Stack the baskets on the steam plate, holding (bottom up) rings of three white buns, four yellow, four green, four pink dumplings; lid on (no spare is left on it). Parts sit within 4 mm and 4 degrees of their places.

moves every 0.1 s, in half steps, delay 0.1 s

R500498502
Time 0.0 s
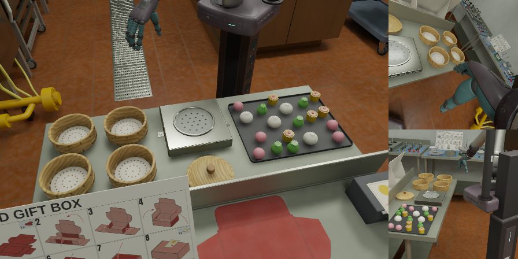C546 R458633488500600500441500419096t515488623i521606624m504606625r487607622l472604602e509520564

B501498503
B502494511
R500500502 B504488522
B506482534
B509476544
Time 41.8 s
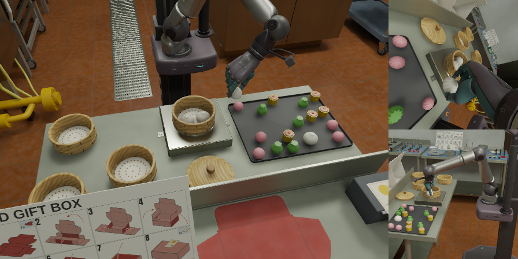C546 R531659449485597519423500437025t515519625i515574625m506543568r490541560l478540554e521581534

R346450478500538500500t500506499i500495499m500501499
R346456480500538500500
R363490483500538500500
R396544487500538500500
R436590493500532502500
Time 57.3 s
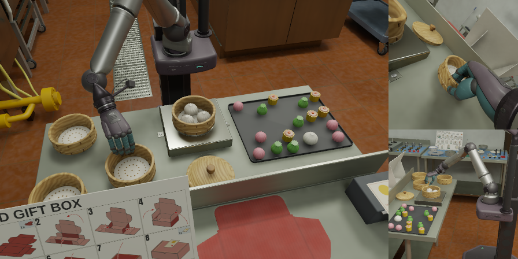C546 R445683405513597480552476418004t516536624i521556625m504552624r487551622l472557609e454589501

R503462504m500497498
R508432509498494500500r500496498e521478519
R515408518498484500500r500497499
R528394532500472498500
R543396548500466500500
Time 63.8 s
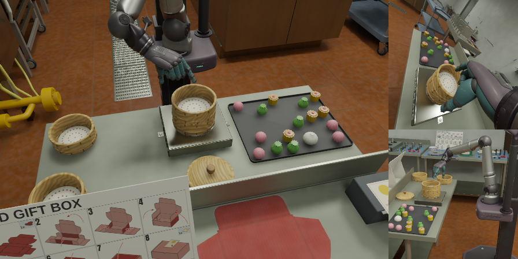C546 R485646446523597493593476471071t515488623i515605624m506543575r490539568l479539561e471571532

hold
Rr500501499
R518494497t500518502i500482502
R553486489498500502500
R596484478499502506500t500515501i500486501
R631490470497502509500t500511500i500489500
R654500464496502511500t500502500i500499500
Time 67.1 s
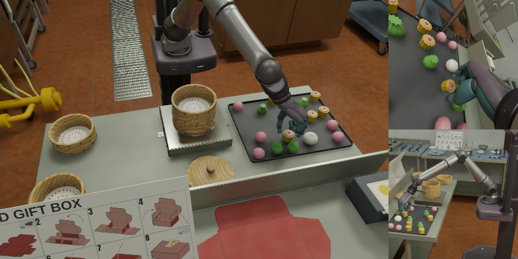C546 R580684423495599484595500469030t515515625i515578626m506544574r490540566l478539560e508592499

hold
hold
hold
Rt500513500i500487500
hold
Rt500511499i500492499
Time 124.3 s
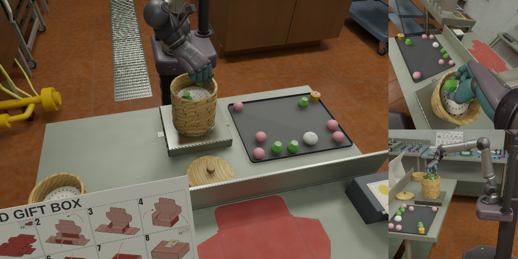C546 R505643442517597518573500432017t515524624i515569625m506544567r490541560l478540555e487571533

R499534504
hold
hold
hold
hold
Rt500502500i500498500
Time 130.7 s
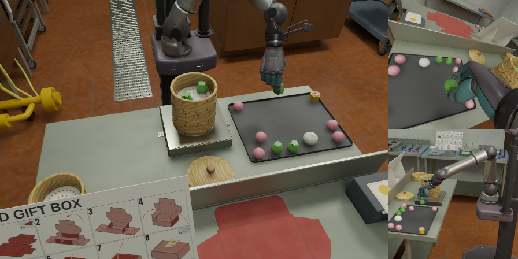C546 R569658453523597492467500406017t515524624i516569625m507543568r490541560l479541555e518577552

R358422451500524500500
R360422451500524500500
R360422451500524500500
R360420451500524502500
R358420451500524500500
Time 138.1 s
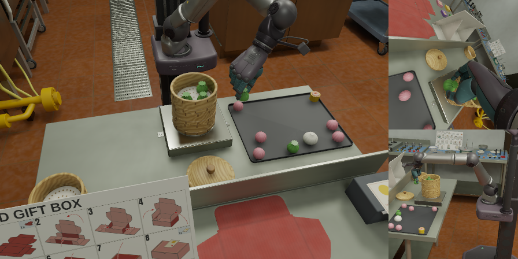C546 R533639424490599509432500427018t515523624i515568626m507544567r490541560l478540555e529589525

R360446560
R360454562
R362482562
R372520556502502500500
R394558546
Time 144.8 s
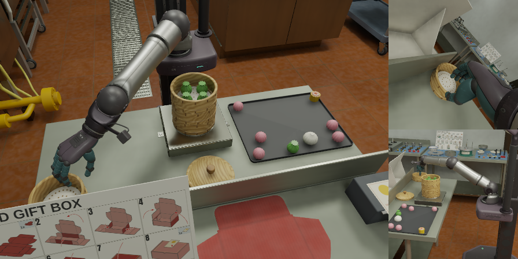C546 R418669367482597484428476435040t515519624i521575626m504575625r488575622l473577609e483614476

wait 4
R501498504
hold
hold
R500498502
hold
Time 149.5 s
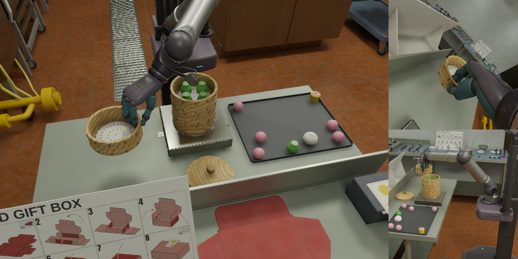C546 R462645399481597484424475440003t516535624i520555626m504551623r487549622l472555609e517590508

R605434581502506500500
R605434581500506500500
R605434580500506500500
R605434580500506500500
R605436580500506502500
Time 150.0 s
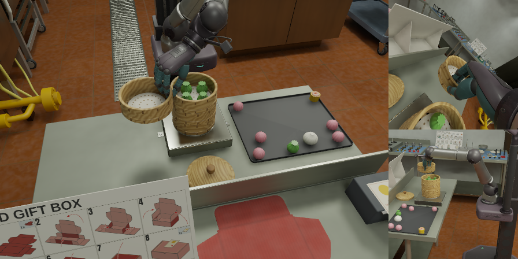C546 R484632416481597485421476443003t516535624i520555626m504551623r487549622l472555609e524585528

R607438581500506502500
R609444583500506502500
R607462581502506500500
R605490580502506500500e529514560
R586522566
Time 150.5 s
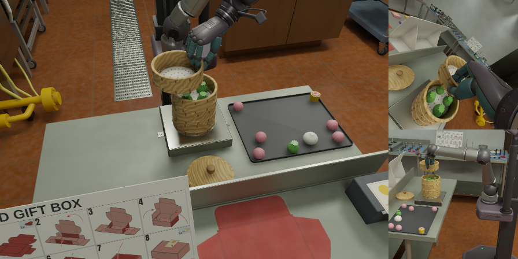C546 R506622432480597486419476447003t516535624i520555626m504551623r487549622l472555609e527583544

R560548544500504500500
R529550526
R510534510t497521492r502495497
hold
hold
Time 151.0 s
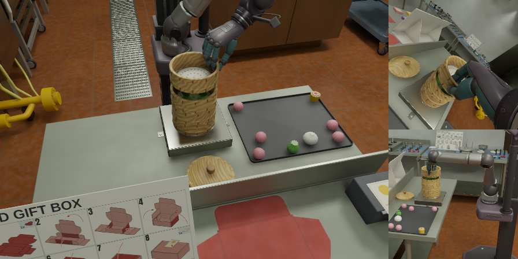C546 R516629440480597487418476448003t516535624i520555626m504551623r488549622l472555609e533586551

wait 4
R496498501
R494498501
hold
hold
Rt496521492r500496498
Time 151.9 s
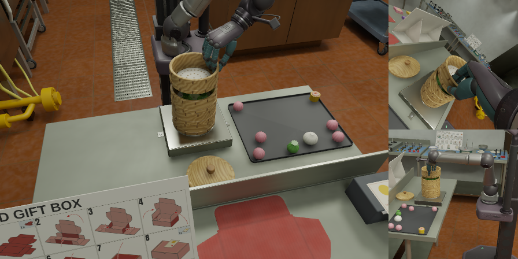C546 R515630440480597487418476448003t516535624i520555626m504551623r488549622l472555609e533586551

hold
hold
R500510498
R501520496
R501530496
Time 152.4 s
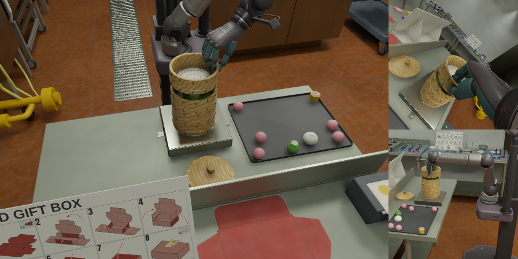C546 R515630439480597487418476448003t515535624i520555626m504551623r487549622l472555609e533587551

R500530498
R498520500
hold
hold
hold
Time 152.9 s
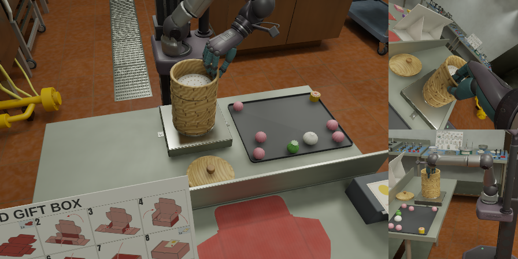C546 R516635439480597487418476448003t515535624i520555626m504551623r487549622l472555609e535588550

R498502502t497515495i500489496m500499500r501496498
Rt499505499i500496499r500499499
Rt500499500i500501500m500501500r500501500l500501500
R498500500t500497500i500503500m500503500r500503500l500503500
R498498500t500495500i500505500m500506500r500504500l499504500
R498492500t499489499i500514500m500513501r500516500l500511500
R496468503t500493500i500513499m500513502r501513500l500512500
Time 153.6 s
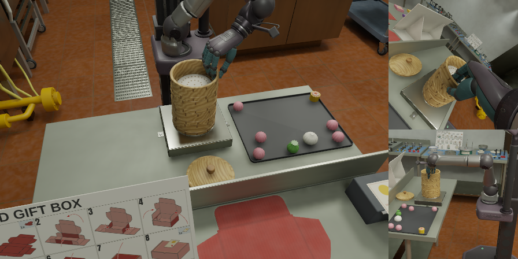C546 R516635439480597487418476448010t516531625i520558626m504554623r487552622l472558609e535588550

R496442503t500497500i500507499r501508499
R496424503m500504501r500506500l501505500
R498424502t500501500i501499500m500502500
R498444500
Rr500501500
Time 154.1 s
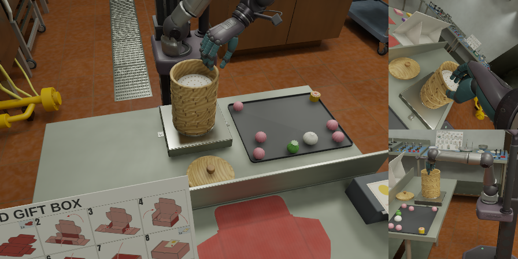C546 R516625439480597487418476448028t515525624i521569625m504568625r487568622l472571609e532586550

Ri500499500
hold
R496498503
hold
Rt500499500i500502500
Rt500491501i499511502m500493496r500495498l500499500
Rt500478502i497524502m501479478r501479485l503486495
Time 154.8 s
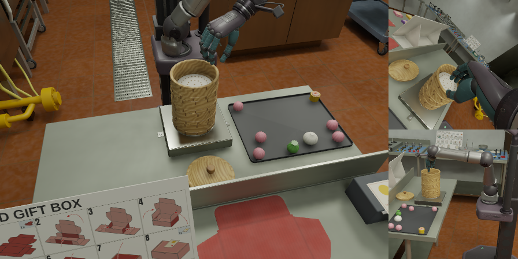C546 R516621439480597487418476448028t515525624i521568625m504568625r487569622l473571609e531585549

Rt500472500i495530499m502477462r502473467l506470479
Rt500473497i495525496m503488461r503479454l506471461
Rm501496474r501493462l502484462
Rt500491498m500500489r501499483l500498475
Rm500499495r500499496l500502491
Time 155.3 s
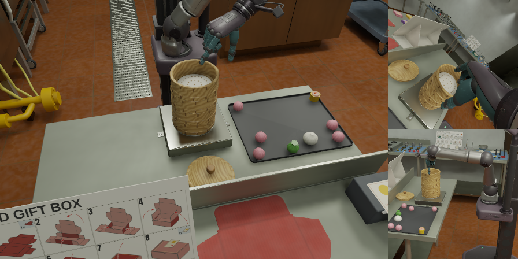C546 R516621439480597487418476448068t515491624i515604624m506545579r490539573l479537571e531585549

Rr500500498l500501496
R511504496502498500500t500511502i500489502r500501497l501500497
R536514486504492501500
R566534472508484501500t500514501i500487501
R591556460514472502500t500510500i500489500
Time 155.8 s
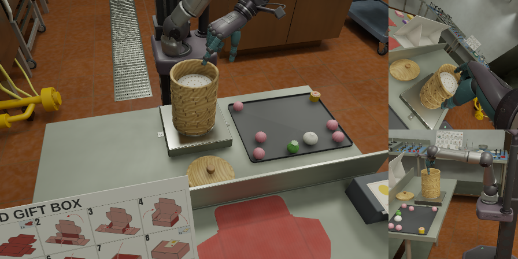C546 R518622438480597488419476447059t515496625i515596626m506544574r490540566l479539560e532586548

R604576454518464501500t500508499i500490499
R608588453521460503500t500509500i500490500
R606596456521458503500t500502500i500498500
R598604459523458502500t500510500i500491500m500500498r500501498l500501498
R589614463522458500500t500502500i500498500m500500499r500501500l500501500
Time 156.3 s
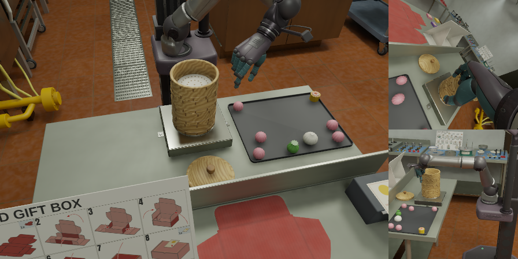C546 R538637429479598495434482427038t515510625i515582626m506544574r490540566l479539560e538592539

R577624467522458500500t500502500m500500501r500500501l500500501
R562628473520458501500m500500501
R545626480518462501500t500501500
R528614487516468501500
R515596493512476500500
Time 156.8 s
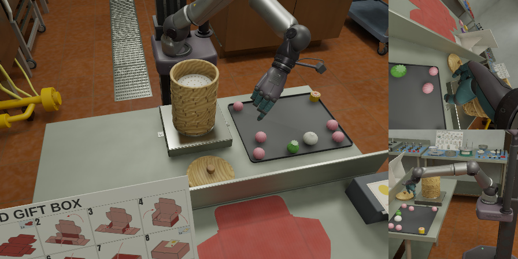C546 R554662423478597504459495409033t515513625i515579626m506544574r490540566l479539560e542600529

R506570499508484499500
R500538500
hold
hold
hold
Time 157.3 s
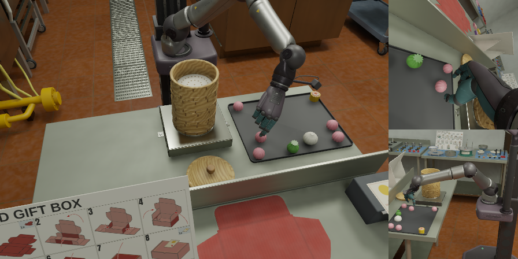C546 R556676422477597508469500405033t515514625i515579626m506544574r490540566l479539560e544603526

hold
R498522502
R500544502
R500558502
R498554502
R496536503
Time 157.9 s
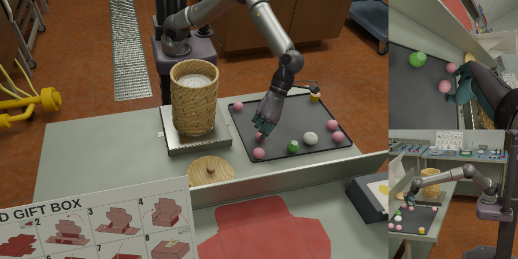C546 R557682422477597508469500405033t515514625i515579626m506544574r490540566l479539560e545605525

R498518500
hold
R498500500
hold
hold
Rt500512500i500488500
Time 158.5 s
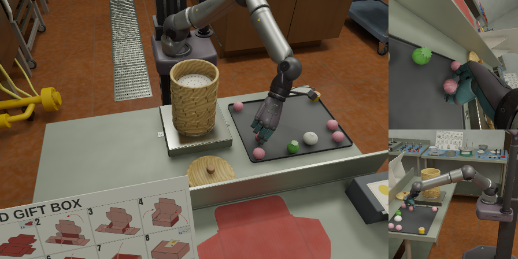C546 R557687422477597508469500405033t515514625i515579626m506544574r490540566l479539560e546607525

hold
Rt500508500i500492500
Rt500504499i500495499m500500499r500500498l500500499
R498480502t500505498m500500497r500500497l500500497
R496448503500498500500t500507498i501492498m500500497e493484509
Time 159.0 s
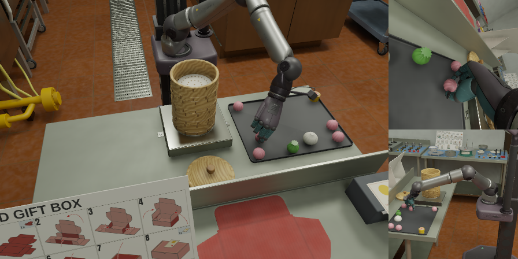C546 R557687422477597508469500405020t515522625i515571626m506543573r490540565l479539559e546607525

R494406503500490500500i501493499m500500497r500500497l501500497
R490370504500474500500m500500497r500500497
R482346503500460500500m500500497l500501498
R472336505500452500500
R459336507500450500500r499501499l500501499
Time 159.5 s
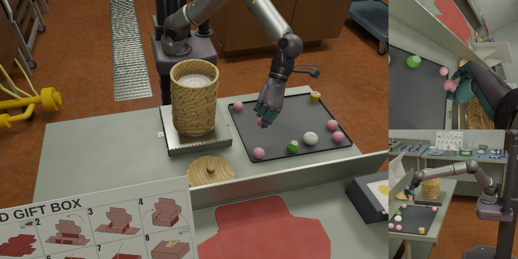C546 R555665422476597504484500401018t515523624i515569626m506544568r491540561l479540555e540597528

R447340509500448500500
R427348512500448500500
R407360514500448500500
R383382516500448500500
R363406517500446500500
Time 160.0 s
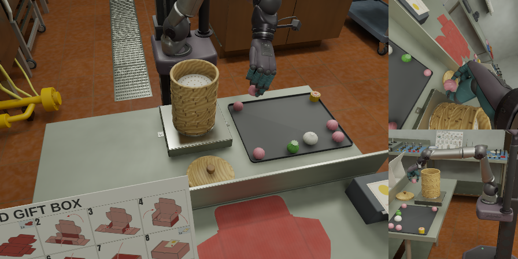C546 R542634423476597495520500402018t515523624i515569626m506544568r490541560l479541555e517579534

R347430520500446500500
R340446523500446500500
R338468524500448500500
R340496523500448500500
R357530518500454500500
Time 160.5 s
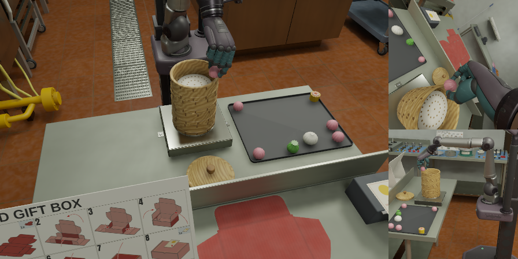C546 R511621427480597487555501416018t515524624i515569626m506544568r490541560l479541555e491569541

R391562515498468500500
R431578510500482500500
R463578506
R482560503
hold
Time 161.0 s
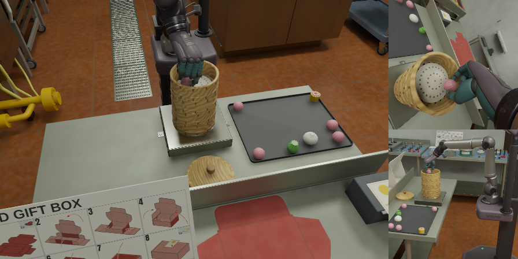C546 R493634429482597484569500428017t515524624i515569626m506544568r490541560l479541555e486569542

R496514503
hold
hold
Rt501505500m500500499r500501499
Rt501504500i500496499
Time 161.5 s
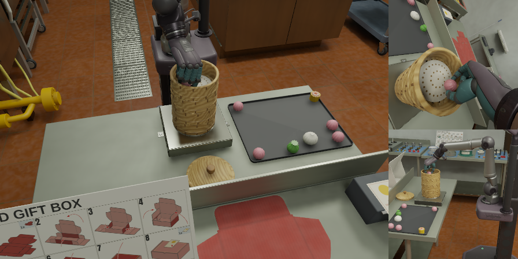C546 R493637429482597484569501428017t515524624i515569626m506544568r490541560l479541555e486569541

R498500502t500501500i500499500m500501500r500500499
Rt500499499i500501500m500500501r500499501
Rt499497499i500503500
R500492502t499495500i500505500
R502462502t500490501i500511500m500500503r500500502l500500502
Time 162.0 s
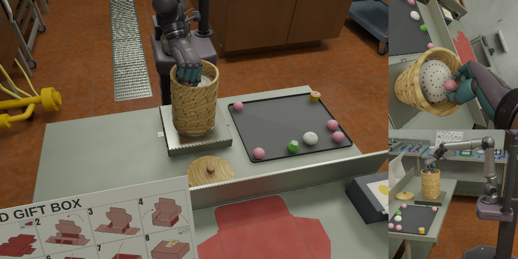C546 R493637429482597484569501428021t515521624i515571626m506544568r490540561l479541554e486569541

R506424501t500493501i500508500m500500504r500500503l500498503
R527390502501502496500m500500504r500501503
R551382503503504493500m500500503r500500502l501499503e509502505
R590420507507504491500m500500502r500500502
R623474507508506488500
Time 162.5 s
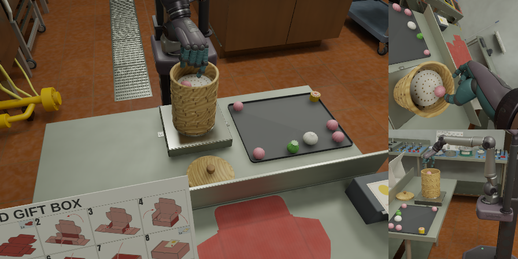C546 R498620429484598485568500427033t515513625i515580626m506543573r490540564l479539558e485569543

R643524508510506488500m500500501r500500501
R650548509510506488500r500500501
R650558509510506488500
R650562509508506486500
R648562509508506486500
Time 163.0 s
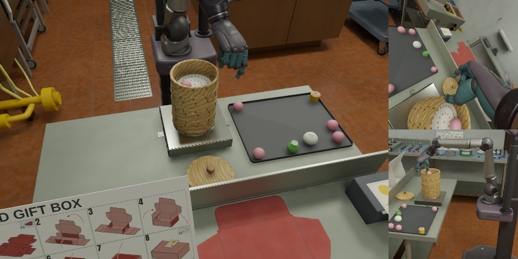C546 R528626430492599493565500424033t515513625i515580626m506543574r490540566l479539559e491570540

R650562511508506486500
R648562509508506486500e570522470
R650562509508506486500
R648564509510506486500
R650562511510506486500
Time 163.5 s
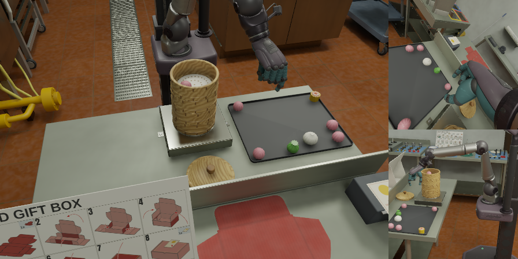C546 R559639432500600499561499421033t515513625i515580626m506543574r490540566l479539559e504574534

R648562509510506486500
R648562509508506486500
R648562509508506486500
R648564509508506486500
R648564509508506486500e590574470
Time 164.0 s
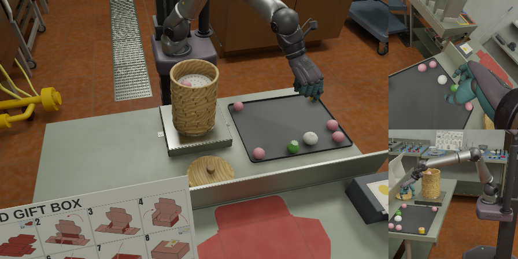C546 R591652434509599506558499418033t515513625i515580626m506543574r490540566l479539559e520583527

R646568510508506486500
R629574508508506488500
R607582508508506488500
R572584504507506491500
R543578503505504491500
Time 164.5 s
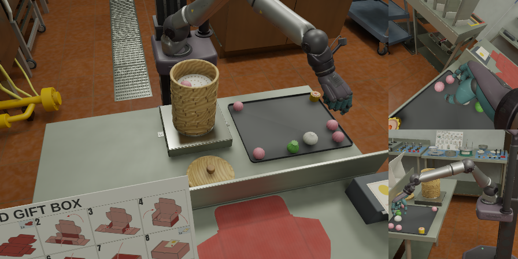C546 R619667436517598511554500416033t515513625i515580626m506543574r490540566l479539559e537598521

R519552503
R504526501
hold
hold
hold
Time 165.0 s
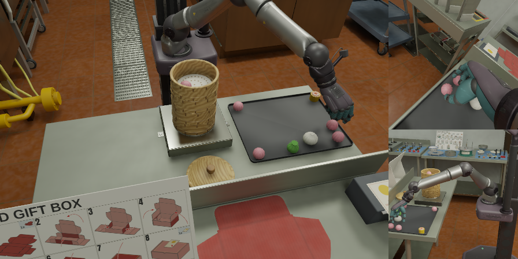C546 R623676436521597513553500415033t515513625i515580626m506543574r490540566l479539559e540604518

R498522502
R498544502
R498558502
R498554500
R498536502
R498518502
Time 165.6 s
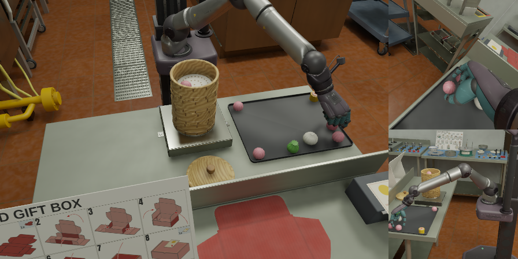C546 R623684436520597513553500415033t515513625i515580626m506543574r490540566l479539559e542606517

hold
hold
hold
Rt501506500i500494500
Rt501512500i500488500
Rt500512500i500487500
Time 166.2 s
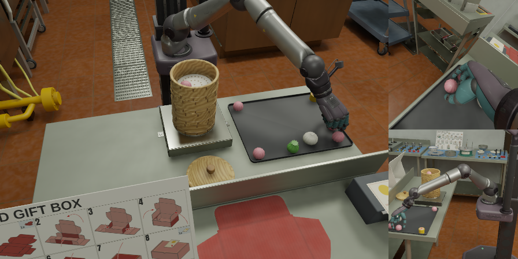C546 R623687436521597513553500415031t515515625i515579626m506543574r490540566l479539559e542607516

Rt500503499i500496499
Rt500504498i501495498m500500497r500500498l500501498
Rr500500497l500500497
R498492500t500508499i500494499m500500497r500500497
R498464500m500500497r500500497l500500498
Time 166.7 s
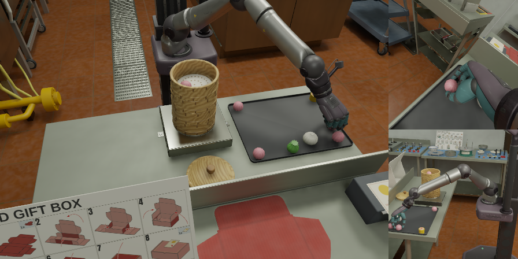C546 R623687436521597513553500415021t515521624i516570625m506543572r490540564l479539558e542607516

R492430501m500500497l500501498
R462402504500496500500t501506499i501493499m500500497r500501498
R426390507500494500500e445426520
R388398507500490500500e421412522
R366408509500490500500
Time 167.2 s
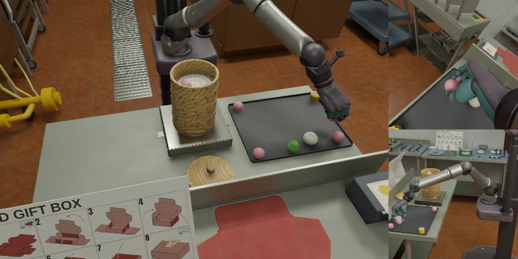C546 R618674436520597513555500416019t515523624i515570625m507544568r490541561l478540555e537600518

R353418509500490500500
R349422509500490500500
R349424509502488502500
R349424509502488502500
R349422509502488500500
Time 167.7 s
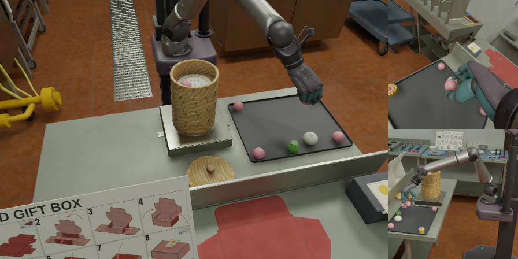C546 R589657438520597514560499420018t515523624i515569625m507543567r490541561l478540555e516582523

R347422510500490500500
R347422510500490500500
R349424509500488500500e433470538
R349424509500488502500e443478536
R349424509500488500500e451482533
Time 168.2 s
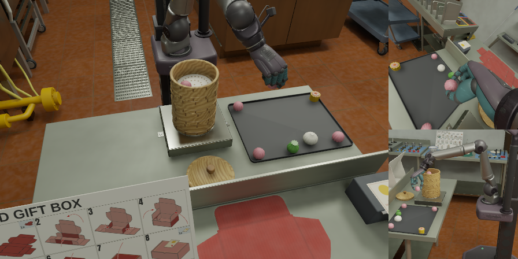C546 R558641439518597516566500425018t515523624i515569625m507543567r490541561l478540555e497573530

R347424510502490500500
R347422510502490500500
R349422509502490500500
R351428509500490502500
R360458510500488502500
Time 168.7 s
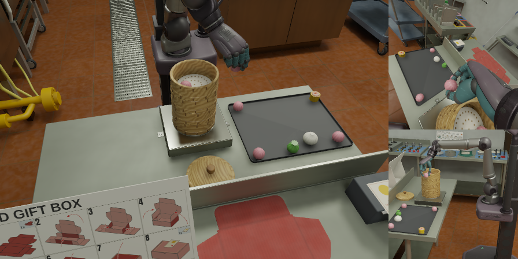C546 R528625441517597517572500430018t515523624i515569625m507543567r490541561l478540555e488570536

R376498509500490500500
R414548507502492500500
R454582504
R484588503
R496576503
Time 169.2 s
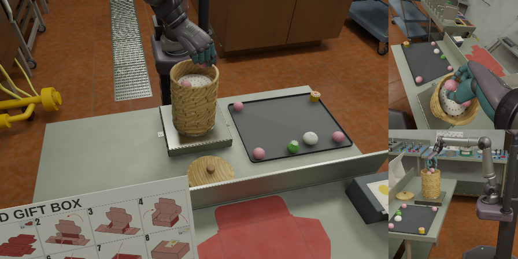C546 R505627442516597519576500435018t515523624i515569625m507543567r490541561l478540555e485570535

R498546502
R498524502
hold
hold
hold
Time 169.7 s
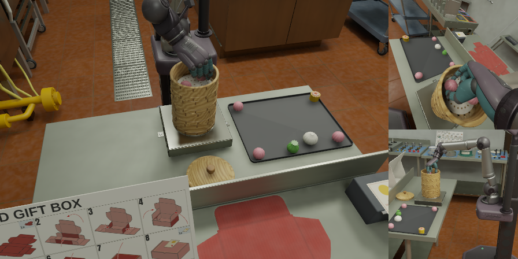C546 R505637442516597519576500435018t515523624i515569625m507543567r490541561l478540555e485570533

Rt500504500i500496500r500500499
R498500502t500501500i500499500
Rt500499500i500501500r500500501
R498492502t500497500i500503500r500500501
R498460502t500495500i500505500
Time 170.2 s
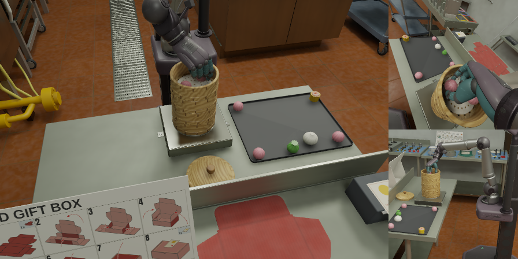C546 R505637442516597519576500435020t515522624i515570625m507543567r490541561l478540555e485570533

R503426504498500500500t500492500i500509500m500500503r500500502l500500502
R518406513495508507500m500500505
R541412525492518512500m500500505r500500502l500500502
R571466545489528518500m500500504r500500502l500500502
R595526557487534520500
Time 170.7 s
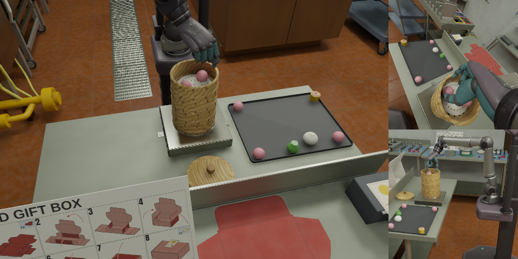C546 R509623444513598515572502431032t515514624i515579626m507543572r490541563l478540557e484569539

R608574565486538523500r500500502
R615592566486538523500l501500501
R613600566484538523500r500499501
R608604563484536523500r500499501
R590620552484536523500l500499501
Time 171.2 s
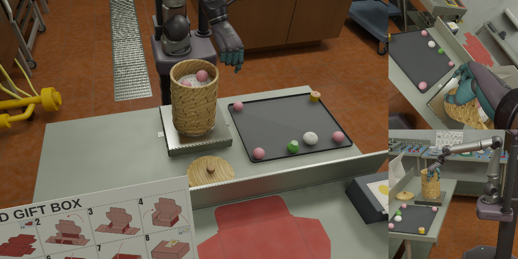C546 R530639456499600505551505414033t515514624i515580625m507543574r490540566l479540559e478568554

R565632538483536521500
R538640522485536521500
R518636509485532519500
R507618503488526514500
R502594500490518510500
